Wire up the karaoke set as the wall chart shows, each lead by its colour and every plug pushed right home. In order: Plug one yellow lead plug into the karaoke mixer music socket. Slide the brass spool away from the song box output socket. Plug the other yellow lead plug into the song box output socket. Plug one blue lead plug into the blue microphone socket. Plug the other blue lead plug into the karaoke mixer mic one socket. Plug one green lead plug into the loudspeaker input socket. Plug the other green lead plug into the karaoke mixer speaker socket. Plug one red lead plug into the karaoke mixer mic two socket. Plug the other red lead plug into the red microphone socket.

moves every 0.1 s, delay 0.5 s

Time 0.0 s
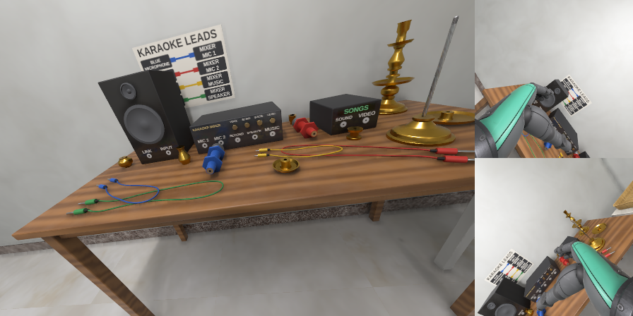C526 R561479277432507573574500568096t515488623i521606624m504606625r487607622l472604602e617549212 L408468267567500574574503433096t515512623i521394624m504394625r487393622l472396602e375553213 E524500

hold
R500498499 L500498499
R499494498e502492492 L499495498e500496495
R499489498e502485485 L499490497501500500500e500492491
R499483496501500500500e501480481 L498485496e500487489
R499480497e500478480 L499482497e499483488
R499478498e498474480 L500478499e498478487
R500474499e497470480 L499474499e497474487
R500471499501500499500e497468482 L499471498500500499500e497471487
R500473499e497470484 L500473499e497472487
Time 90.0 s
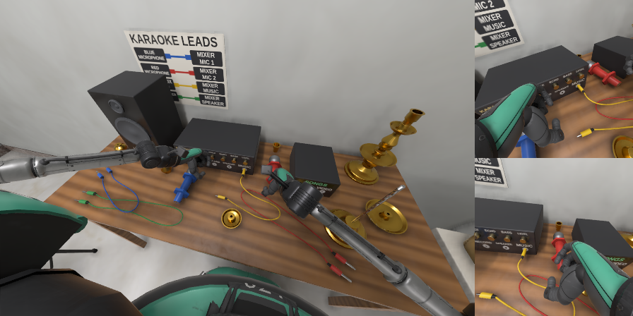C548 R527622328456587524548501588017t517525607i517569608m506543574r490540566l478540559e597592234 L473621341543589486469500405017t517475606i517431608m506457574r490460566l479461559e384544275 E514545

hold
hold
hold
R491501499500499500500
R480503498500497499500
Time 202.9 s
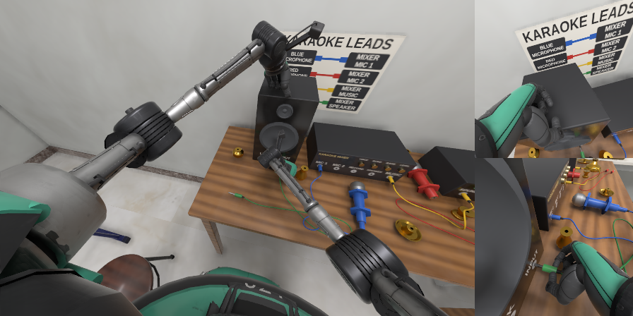C548 R551641363495583556593524473003t518534606i518558608m507545563r490543556l478542551e562589266 L546565383540592497490501400013t518472605i518432607m507456574r490460566l479461559e458551315 E514545

Lt500494500i501506499l501500497
Rt501511494i503487492 Li500505499m500500497r500500497
R501500506t502517490i504481487m500500501l500500501 L500519503t499498502i500503501m500500497r500500497l501499498
R502500508t502520488i505479485 L500520503t498501503i499500502m500500497r500500497l501499498
R502500510t502521488i505478485 Lt498503503i499499503m500500497r500500497l500500498
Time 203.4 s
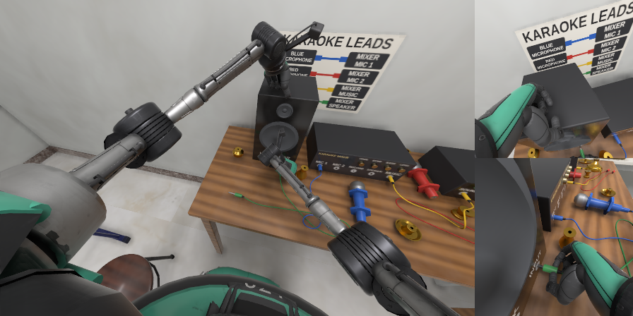C548 R552641364495583556593524473003t518534606i518558608m507545563r490543556l478542551e563587267 L546565383540592497490502401013t518472604i518432606m507456573r490460566l478461559e458551315 E514545

R503500512m500500499e500491509 Lt498504503i499498503m500500497l500500498
R503500514t504520488l501500500e501489511 Lm500500499r500499499
R504499515e500489511 Lt498505504i499497503m500500501l500500501
R504499515e499490510 Lm500500503r500499501l500500502
R503500513e499491508 Lt498506504m500500503r500500502l500500503
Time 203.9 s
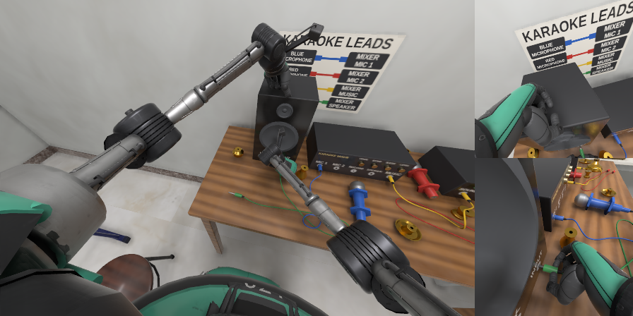C548 R552641365495583556593524473002t516534606i518558608m507545564r490543556l478542551e562587268 L546566383540591498490502401005t519467602i518436604m507456568r490460561l479460554e458552315 E514545

Re500494506 Lm500500503r500500503
Ll500501502
Li499497504m500500502r500500502
hold
Rt505516491i504483489 Ll501500501
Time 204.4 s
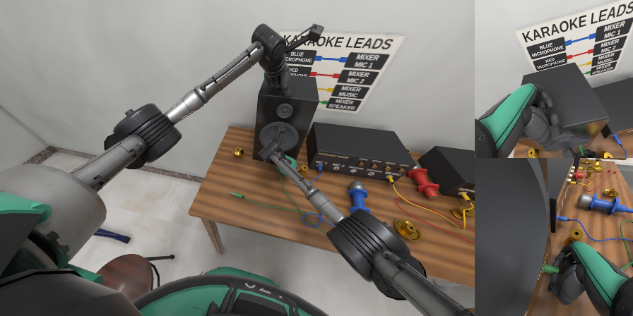C548 R553641369495583556593524473002t514535605i518558608m507545563r490543556l478542551e562583272 L546566383540591498490502401006t520467602i518437604m507456569r490459561l479460555e458552315 E514545

R502499506t501506498i501493497 L500517503t498506504i499496504m500500501r500500501
R501500504t500499500i500500501 L500514503t497507504i498495504m500500502r500500502l500500502
R501500504t500498500i500501500 L500510503t497508504i498494504m500500502
R501501503t501498500i500502500 L500504503t497508504
R500501501t501497500i500502499 L500498502t497509504i498493504
R499499499t500494501i499507499m500499502r500499501l500499501 L500493501t497508503i498493503
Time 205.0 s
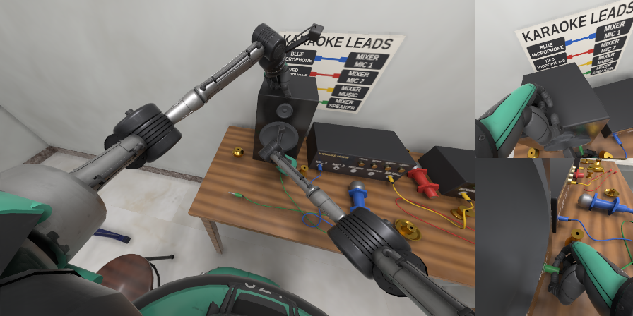C548 R553641369495583556593524473002t514535606i518558609m507545563r490543556l478542551e562582273 L546566383540592498490502401006t520467602i519437604m507456572r490459564l479461558e458552315 E514545

R499491495500498499500t501489501i499511499m500499505r500497503l500500503 L500493500t498506502i499495502
R497482490500495499500t502493500i499508499m500500506r500498506l500498505 Lt500500501i500499500
R494475485500491498500t502497500m500500506r500499504l500499503 Lt501498499i500502499
R490473482499488498500m500500506r500500503l501498504 Lt501497499
R486479482499484497500t501501500m500499505r500500502
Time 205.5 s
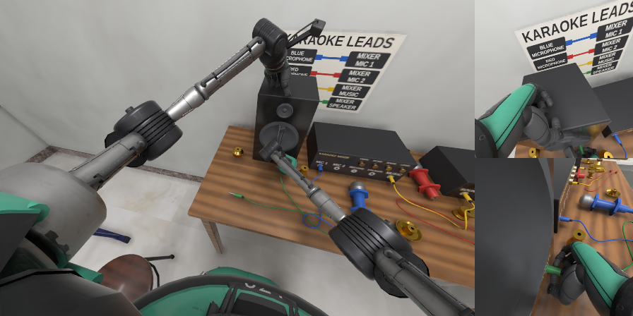C548 R553641368494583556593524473007t514531606i518561609m507545563r490543556l478542551e563582271 L546565382539592496490500400017t517475606i517431608m507457574r490459566l478461559e458550314 E514545

R482488482500482497500r500500502l501499503 L500499500i500501500
R481495483500481497500r500500502e518505486 L499491499
R480498484500481497500r500500502e517503488 L499482496
R481498484500481497500r500500502l500500501 L494475485
R480499484501481497500 L489476472
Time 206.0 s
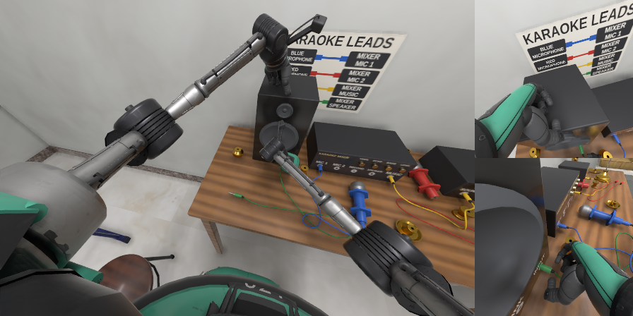C548 R549630361488583554597521490019t516523607i517570608m507544573r490540562l479539557e572587264 L546563383539592496490500400018t517476606i517430608m507457574r490459566l478461559e458549314 E514545

R480499484501481497500 L484485462
R479499484500480497500 L483498458e472513498
R480499485500481497500 L484518461e471519495
R481499485500481497500 L486534467
R481499485501481497500 L489545473499500501500
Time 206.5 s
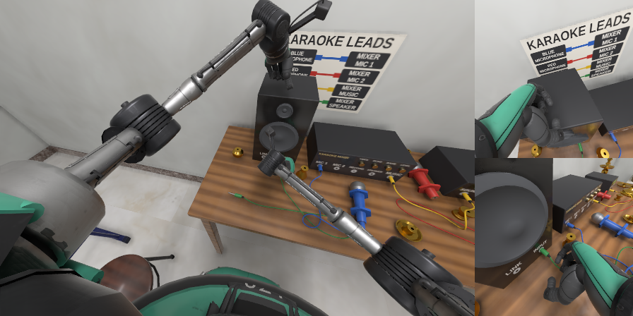C548 R539628353477584549597516519018t517524606i517570608m507543574r490540565l479539559e578589259 L544556379539592496490500400017t517475606i517431608m507456574r490459566l478461559e457548315 E514545

R481499485501481497500e512496496 L490548477
R480499486500481497500e511495498 L491549479
R480498486500481497500e510496499 L491548480
R480499485500481497500e509497498 L492544482
R480499485501481497500e509496499 L494537484
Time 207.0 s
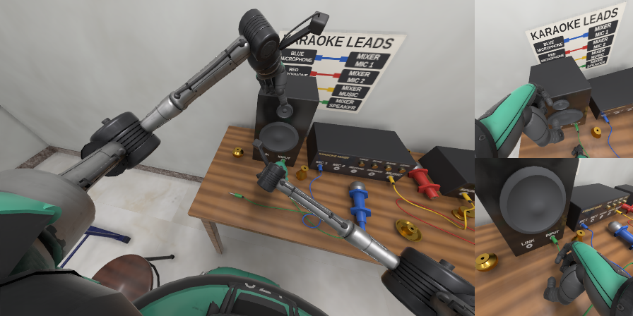C548 R529627345467585540585510551018t517524606i517570608m507543574r490540566l479539560e585590255 L537562360540592497491501400017t517475606i517431608m507456574r490459566l478461559e444556313 E514545

R481500486501481497500 L496526488
R482502487500481497500 L497518492
R484507489500482497500 L498509497
R488512491501484498500 L499504499
R494515495501489499500
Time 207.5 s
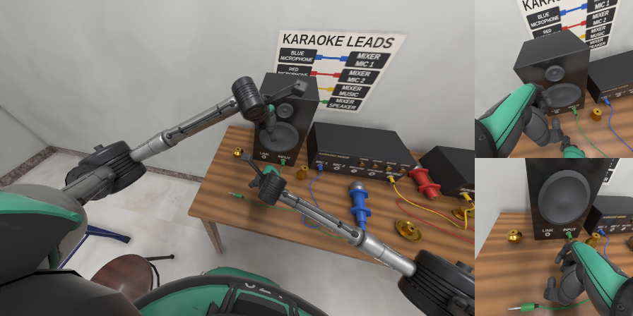C548 R517627336460587527562504579018t517524606i517570608m507543574r490540566l479539560e591587253 L532587349539592496491500400017t517475606i517431608m507456574r490459566l478461559e432570304 E514545

R498515498500493499500
R500510500
R500504500500499500500
hold
hold
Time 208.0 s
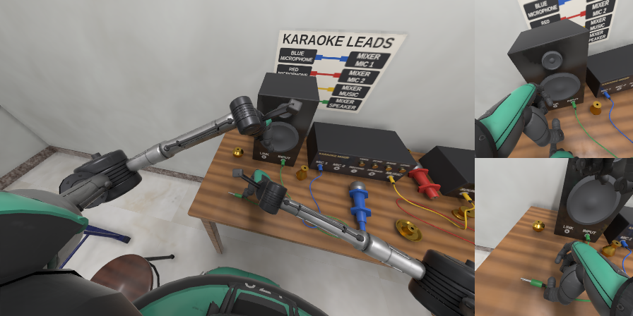C548 R510630331458589517538500593018t517524606i517570608m507543574r490540566l479539560e593586253 L531592347539592496491500400017t517475606i517431608m507456574r490459566l478461559e431572302 E514545

hold
R493507500500499500500
R486515500
R481522500500498501500e485507504
R483524500e485506504
R490522501500499500500
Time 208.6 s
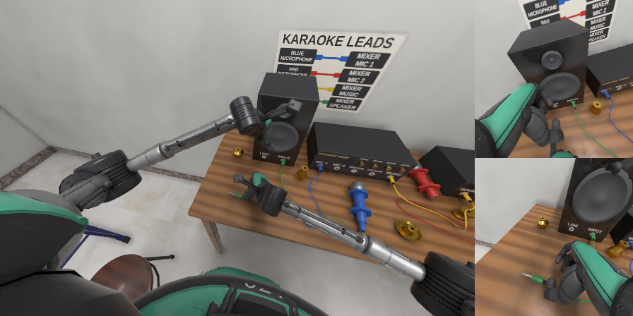C548 R510634331458589516534500594018t517524606i517570608m507543574r490540566l479539560e593586252 L531592347539592496491500400017t517475606i517431608m507456574r490459566l478461559e430572302 E514545

R496517500
R500510500
hold
hold
hold
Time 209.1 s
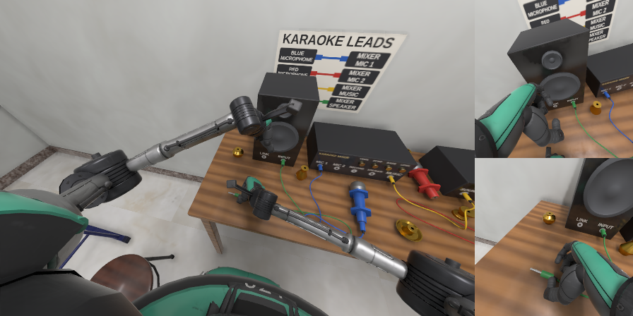C548 R503643331457589514532500595018t517524606i517570608m507543574r490540566l479539560e587589253 L531592347539592496491500400017t517475606i517431608m507456574r490459566l478461559e431572302 E514545

R500501500
R500503500
R500505499
R500506499
R500506500
R500506500
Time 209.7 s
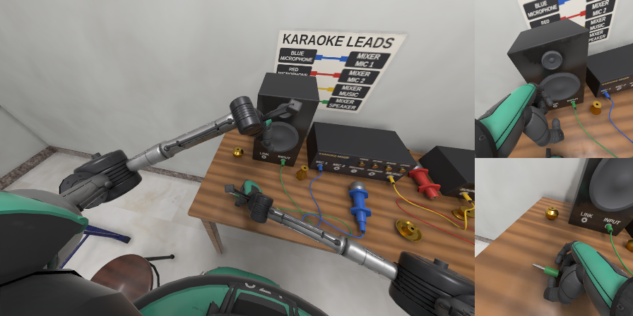C548 R503647331457589514532500595018t517524606i517570608m507543574r490540566l479539560e586590253 L531592347539592496491500400017t517475606i517431608m507456574r490459566l478461559e431572302 E514545

R500499500
hold
Ri500500501
hold
hold
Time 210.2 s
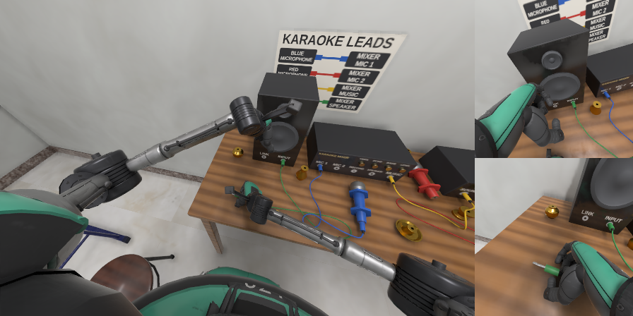C548 R502649331457589514531500595018t517524606i517570607m507543574r490540566l479539560e585591253 L531592347539592496491500400017t517475606i517431608m507456574r490459566l478461559e430572302 E514545

hold
R500501499t501505500i501495500
hold
Ri500495500
R501501500i500495500
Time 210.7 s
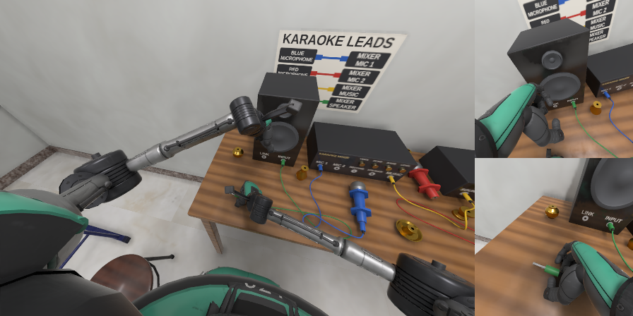C548 R502648331457589514532500595018t517524606i517570608m507543574r490540566l479539560e585591252 L531592347539592496491500400017t517475606i517431608m507456574r490459566l478461559e430572302 E514545

Ri500495500
Rt500502500i501495500
Rt500503500i501495500
Rt499504500i500495500
Rt499504500i500495500
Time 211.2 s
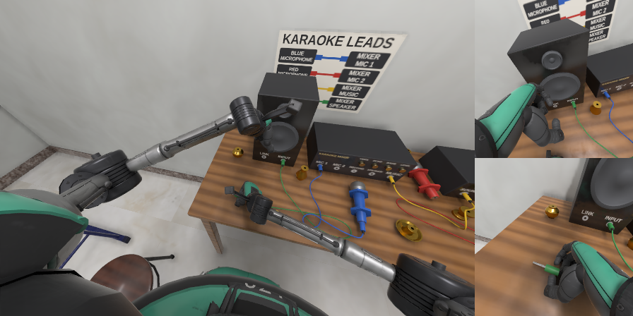C548 R502649331457589514532500595011t518528606i518565608m507543574r490540566l479539560e585591252 L531592347539592496491500400017t517475606i517431608m507456574r490459566l478461559e430572302 E514545

Rt500501499i500498499
Rt500505497i501495497m500500498r500501498l500501498
Rt501509495i502492494m500500497r500500497l501500497
Rm500500497r500500497l501501497
Rt501509496i502490495m500500497r500500497l501501497
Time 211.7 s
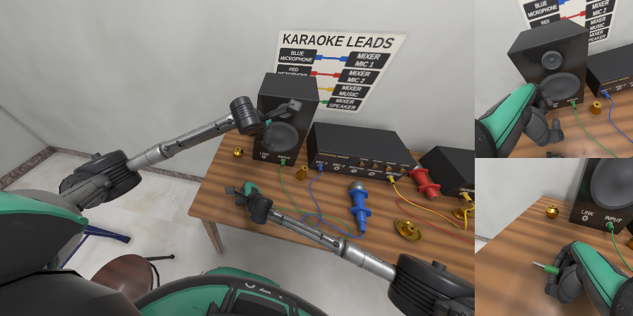C548 R503649331457589514532500595005t518531607i518558608m507543574r490540566l479539560e585591252 L531592347539592496491500400017t517475606i517431608m507456574r490459566l478461559e430572302 E514545

R500498500t500505498i501494498m500500497r500500497 Lt500498500i500502500
R500490500500501500500t500503499i500495499m500500497r500500497l500500498 Li500503499
R500480500500502500500m500500497r500501497l500500498 Lt500499500i500501500
R504469499498504501500m500500497l500500498
R511463498497507502500i501494497m500500497r500501498l500501498e512492503
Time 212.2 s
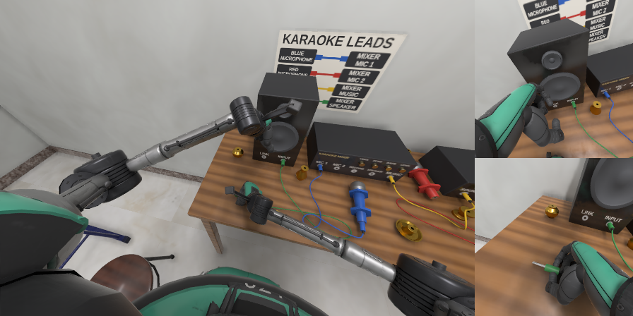C548 R503649331457589514532500595002t518533605i519558607m507543571r490540563l479539557e585591252 L531592347539592496491500400017t517475606i517431608m507456574r490459566l478461559e430572302 E514545

R524465496495512503500m500500497r500501498l500501498e517492498
R536474494494515504500t500505498i501493496m500501498e521493491
R542482493494517504500t500506497i502492495r499501499l500501499e522494485
R544486493494517504500t500507496i502491495m500501499r499501499e522493484
R545489492493517505500t501508496i502490495e522493483
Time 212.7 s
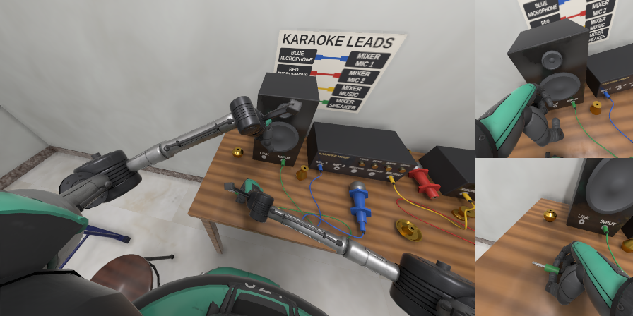C548 R504640331457589515536502593003t518533606i518558608m507544566r490541558l479540553e588589253 L531592347539592496491500400015t517474606i517432608m507456574r490459566l478461559e431572302 E514545

R545490492493517505500t501509495i502489494e522492483
R545491492493517504500t501509496e520491483
R545491492493517504500e519489483
R544491493494517504500e519489484
R541491493494516504500e517489485 L500501499
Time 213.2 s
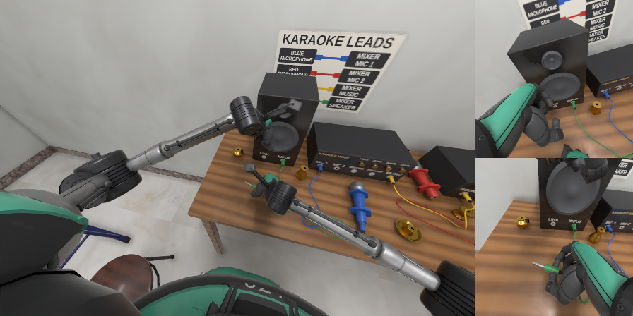C548 R520629328455588518556512582003t518533606i519558608m507545563r490542556l478542551e597586248 L531592347539592496490500400015t517474606i517432608m507456574r490459566l478461559e430572302 E514545

R534493494495513503500e514490488 L499504494
R526494496496510503500 L497508488
R515497497t501507496i500491495 L495515481
R505498499499502500500t501504498i500494497 L494518477
Rt501503498i500495497 L494521473
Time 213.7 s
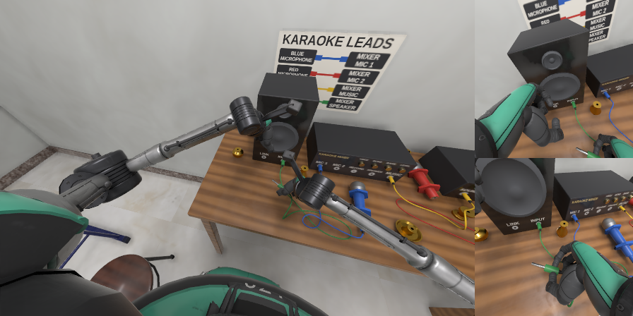C548 R543624324454586522576526559003t518534606i520557608m507545563r490543556l478542551e608582239 L531592347539592496490500400015t517474606i517432608m507456574r490459566l478461559e430572302 E514545

L494521474
R500500500t500503498 L495518478
L496514483
L497507490
hold
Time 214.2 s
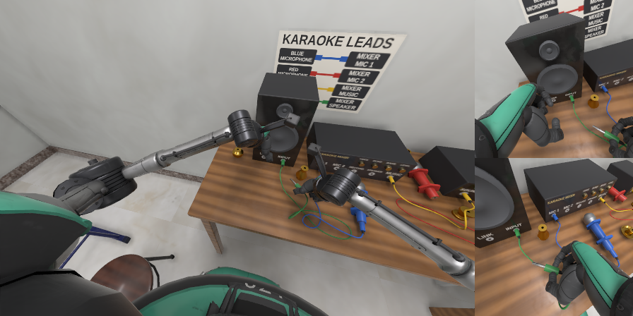C548 R555622322453585524583533546003t518533606i519558608m507545563r490543556l478542551e612578235 L530597340539592496491500400015t517474606i517432608m507456574r490459566l478461559e427575299 E514545

hold
hold
B501497500
B504489500
B509478500
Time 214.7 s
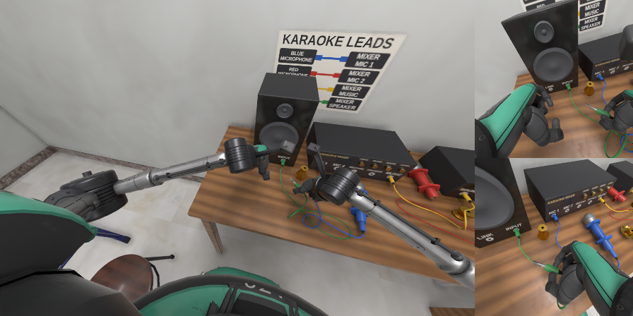C548 R555622323454585524583532546003t519533606i518558608m507545563r490543556l478542551e612578235 L527605330539592496491500400015t517474606i517432608m507456574r490459566l478461559e423579294 E514545

B513466500
B517455500
B521446500
B523441501
B524438501
L500500500 B524437500
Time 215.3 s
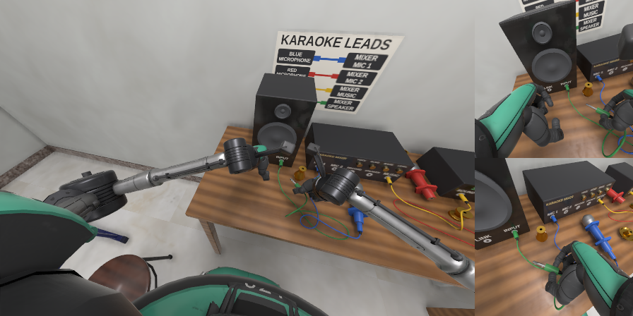C548 R555621323454586524583532546003t519533606i518558608m507545563r490543556l478542551e614578235 L528605330540592496491500400015t517474606i517432608m507456574r490459566l478461559e425579294 E514545

B524439500
B522444500
B519451500
B516460500
B512471501
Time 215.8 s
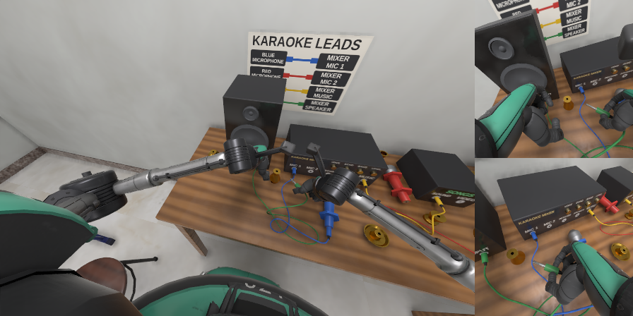C548 R555622323454585524583532546003t519533606i518558608m507545563r490543556l478542551e616578235 L527605329539592496491500400015t517474606i517432608m507456574r490459566l478461559e426579294 E514545

B507483500
hold
hold
hold
hold
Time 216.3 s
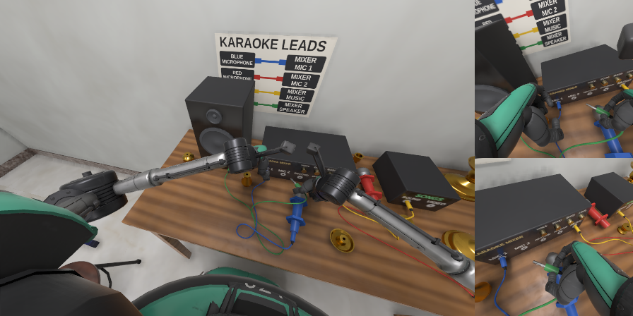C548 R554622323453585524583533546003t519533606i518558608m507545563r490543556l478542551e612578235 L527605329539592496490499400015t517474606i517432608m507456574r490459566l478461559e423579294 E514545

hold
R504502499500503502500t499503499i501494497 L504500508500501498500
R505503497500506503500 L505500516500501496500
R508505495499510504500 L507500526499502494500
R511507494499513505500 L509501531499503493500
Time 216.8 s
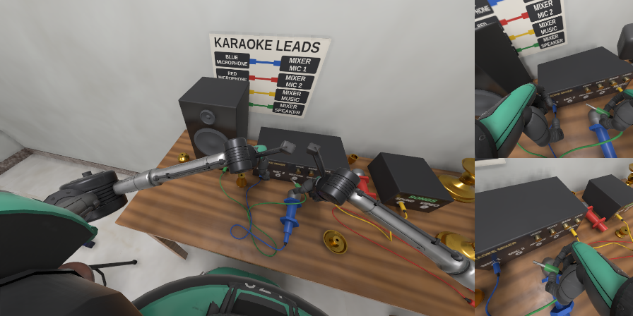C548 R555622323454585524583532546003t519533606i518558608m507545563r490543556l478542551e613578235 L528605329539592496491500400015t517474606i517432608m507456574r490459566l478461559e424579294 E514545

R514509493499515507500 L510505532499503492500
R514509492500516507500 L509509527500502492500
R514508492499517507500 L505511516500501495500
R514509492499517507500 L501511506500501497500
R514509492499516507500 L499508500
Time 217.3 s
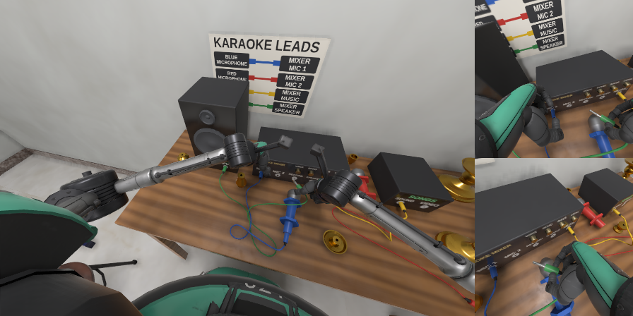C548 R557623322453584527585536539004t518533607i518558608m507545563r490543556l478542551e613579233 L530605335543590495489499401015t517474606i517432608m507456574r490459566l478461559e424579294 E514545

R513509492499516507500 L499504500
R513510494499516507500e502499490
R513511495500516507500e502499491
R511513498500515506500
R508514500500513506500
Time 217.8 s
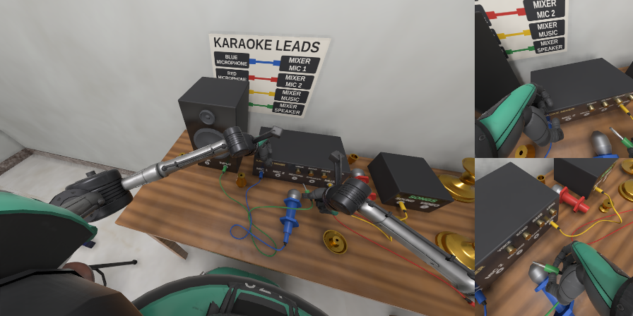C548 R564628318452578541587548511004t518533607i518558608m507545563r490543556l478542551e614579225 L533610346552585492485500401015t517474606i517432608m507456574r490459566l478461559e425580294 E514545

R504513503500509504500
R502512504501506502500
R500507504501503501500
hold
hold
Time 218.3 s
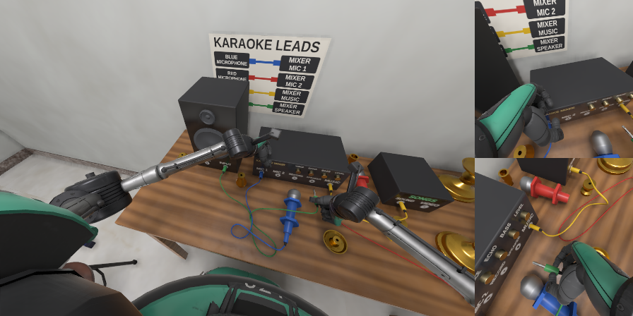C548 R571633316455572553580559487004t518533607i518558608m507545563r490543556l478542551e613580221 L533610346552585492485500401015t517474606i517432608m507456574r490459566l478461559e425580294 E514545

hold
R502503507498500501500
R503506514497500501500
R504507521496500501500
R505506523496500501500 L500500500
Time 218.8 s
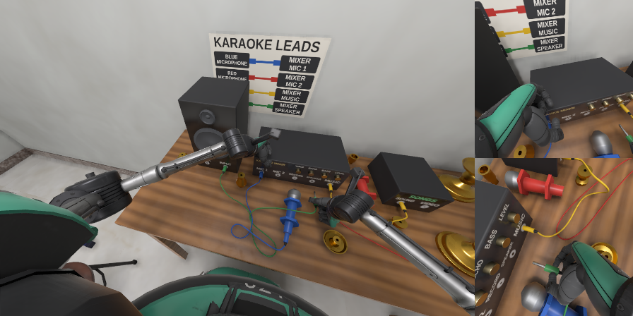C548 R572637318457570557577562482004t518533607i518558608m507545563r490543556l478542551e612582221 L533610346552585492485500401015t517474606i517432608m507456574r490459566l478461559e425580294 E514545

R504504520
R503502513499500500500
R502500506
Rt500504498
hold
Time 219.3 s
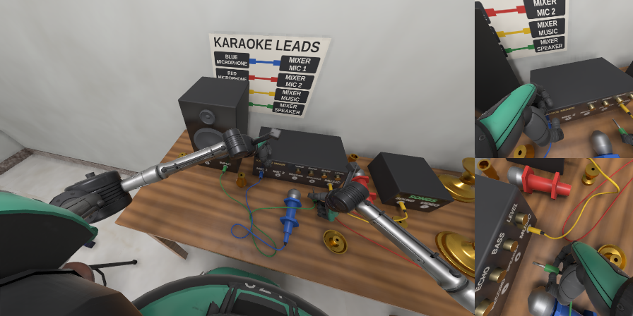C548 R573640324456572554576562479004t518533607i518558608m507545563r490543556l478542551e610584225 L533610346552585492485500401015t517474606i517432608m507456574r490459566l478461559e425580294 E514545

R500500500
hold
hold
hold
R500499501500499494500
R499498502499499488500e497499510
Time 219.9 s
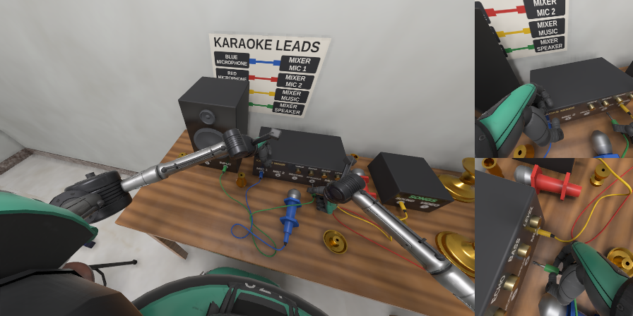C548 R574641329456573553576562478004t518533607i518558608m507545563r490543556l478542551e607585231 L533610346552585492485500401015t517474606i517432608m507456574r490459566l478461559e425580294 E514545

R499498502498499484500
R499498502497499484500
R500500501497500487500
R500499501498500491500
R500499500499500495500
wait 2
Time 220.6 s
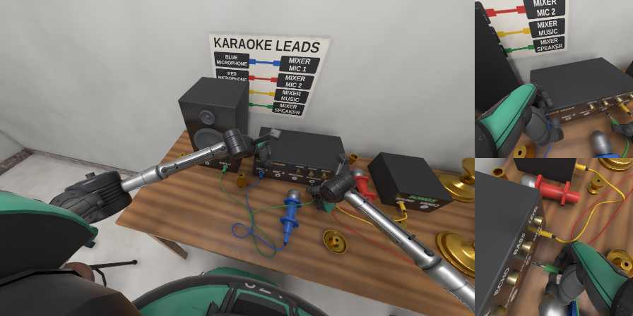C548 R574641329468580550585548478004t518533607i518558608m507545563r490543556l478542551e605586236 L533611346552585492485500401015t517474606i517432608m507456574r490459566l478461559e425580294 E514545

R500500500
hold
R500500502501501500500
R500500503503501500500
R501500504
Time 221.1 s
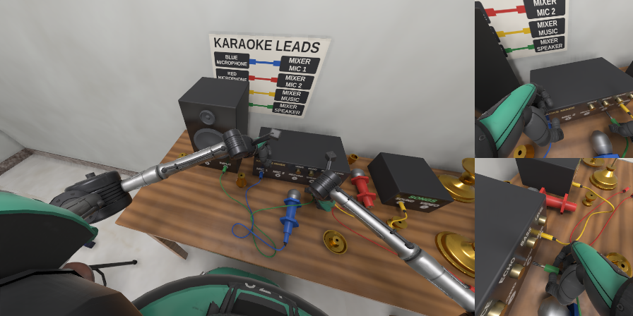C548 R575641330477584548590537477004t518533607i518558608m507545563r490543556l478542551e603586238 L533611346552585492485500401015t517474606i517432608m507456574r490459566l478461559e425580294 E514545

R502500505
R502500506
R501500505
R500500503
R500499502
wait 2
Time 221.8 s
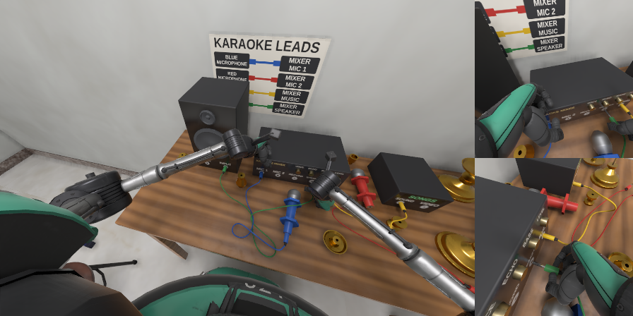C548 R575641332478583551590538477004t518533607i518558608m507545563r490543556l478542551e602587239 L533611346552585492485500401015t517474606i517432608m507456574r490459566l478461559e425580294 E514545

L510500502500503501500
L522499504501506502500e519496513
L536498506502511504500e532493518
L545499508502514505500e542490520
L552498510502516505500
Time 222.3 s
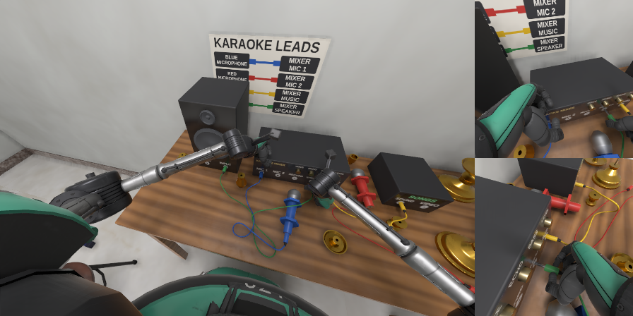C548 R575641333478583551590538477004t518533607i518558608m507545563r490543556l478542551e602587239 L533611346552585492485500401015t517474606i517432608m507456574r490459566l478461559e425580294 E514545

L554499510502516506500
L553501509502516506500
L548505508502515505500
L532512505502511503500
L516517503502507502500
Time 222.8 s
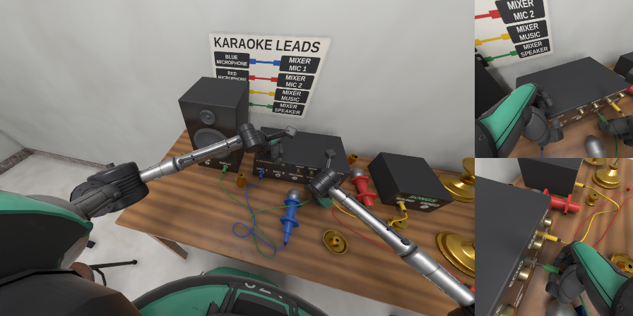C548 R575641333478583551590538477004t518533607i518558608m507545563r490543556l478542551e602587239 L546611348547587487471500404015t517474606i517432608m507456574r490459566l478461559e437577300 E514545

L504519501
R500500501 L500516500
R501500504 L499514500
R501499507 L499513500
R502500508 L499515500
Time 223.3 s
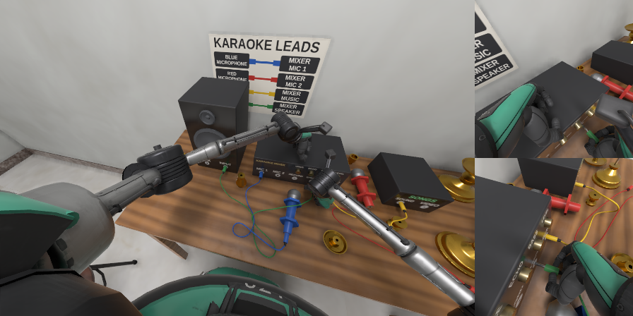C548 R575641333478583551590538477004t518533607i518558608m507545563r490543556l478542551e602587239 L570614352533592478446499416015t517474606i517432608m507456574r490459566l478461559e464570305 E514545

R503501509 L499516500t500499501
Rt500505497 Lt500500502
R502500506t501506497i501493497 Lt499498501i500503500m500500499r500500499l501500499
Rt501507496i501492496 Lt499496500i500505499m500500497r500500497l501500497
Ri502491495 Lt499496500i501505499
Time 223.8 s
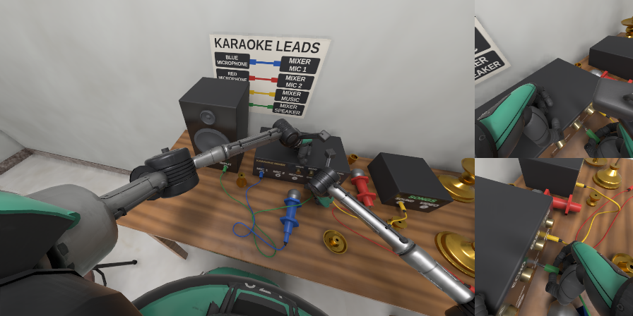C548 R576641335478583551590538477004t518533607i518558608m507545563r490543556l478542551e602587241 L571619353533592479445501416015t517474605i517433607m507456574r490459566l478461559e466571304 E514545

Rt502508496i502490494 Lm500500497r500500497l501500497
Rt502512494i503486492 L499514500t499498502i500500502m500500497r500500497l501500498
R501501505t503519489i504480487m500500501 L499516500t498500503i499498503m500500497l500500498
R502501508t504520488i505479485 L499518500t498502503m500500497r499499497l500499498
R503500510t504521488i505478485 Li499497503r499499499
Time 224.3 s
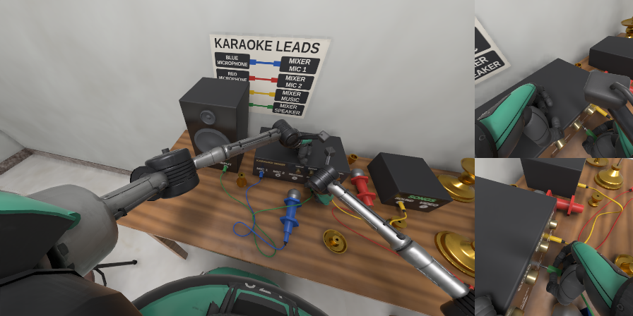C548 R576641337478583551590538477003t517534606i518558608m507545563r490543556l478542551e601587242 L571619354533592479445501416012t519472604i518434605m507456573r490459564l479461558e467571304 E514545

R503500512m500500499 Lt498503503m500500501r500499500l500499500
R503500513 Li499496503m500500502r500500502l500500502
R503500512t504521487i505478484 Lm500500503r500500503
R503500513 Lt498503504m500500503l500501502
R503500513 Lt498504504r500500502l500501502
